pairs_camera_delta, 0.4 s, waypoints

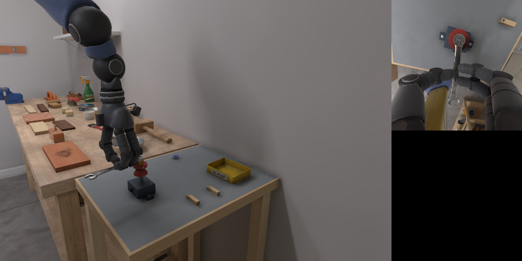R -208 97 681, 2 96 26, 77 15 -62, 5, tips 0 -16 159, 15 12 161, -15 12 160. Base. Camera 405, 1 -96 -29

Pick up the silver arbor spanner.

position x=+13 y=+4 z=-9 rotation rx=+0.1 ry=-12.0 rz=-3.8 grip=-5 thumb thumb_x=+0 thumb_y=+18 thumb_z=-12 index index_x=+0 index_y=-16 index_z=-10 middle middle_x=+0 middle_y=-15 middle_z=-10 | base forward=+0 left=+0 turn_left=+0.0
